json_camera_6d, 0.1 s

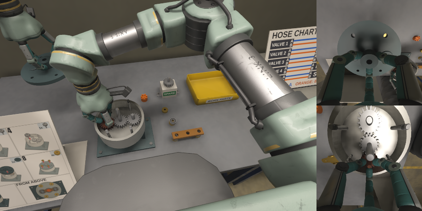R -176 45 512, -1 61 79, -33 75 -58, 18, tips 0 -17 147, 15 9 147, -15 8 147. L -373 -145 509, 0 61 79, 76 -52 40, 33, tips 0 25 145, 22 -12 146, -21 -12 146. Camera 576, 0 -61 -79
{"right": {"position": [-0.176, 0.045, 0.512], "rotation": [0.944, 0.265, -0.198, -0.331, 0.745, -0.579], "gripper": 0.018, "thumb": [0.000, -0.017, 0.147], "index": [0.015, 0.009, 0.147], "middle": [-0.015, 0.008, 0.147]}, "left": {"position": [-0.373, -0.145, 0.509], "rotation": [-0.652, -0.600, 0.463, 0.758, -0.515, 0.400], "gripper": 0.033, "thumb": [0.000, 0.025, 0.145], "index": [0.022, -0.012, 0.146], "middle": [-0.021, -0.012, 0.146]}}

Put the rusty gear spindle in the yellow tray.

{"right": {"position": [-0.176, 0.045, 0.511], "rotation": [0.944, 0.265, -0.198, -0.331, 0.745, -0.579], "gripper": 0.008, "thumb": [0.000, -0.012, 0.147], "index": [0.010, 0.006, 0.147], "middle": [-0.010, 0.005, 0.147]}, "left": {"position": [-0.372, -0.146, 0.507], "rotation": [-0.652, -0.602, 0.461, 0.758, -0.515, 0.400], "gripper": 0.018, "thumb": [0.002, -0.003, 0.130], "index": [-0.014, 0.011, 0.117], "middle": [0.008, 0.004, 0.127]}}
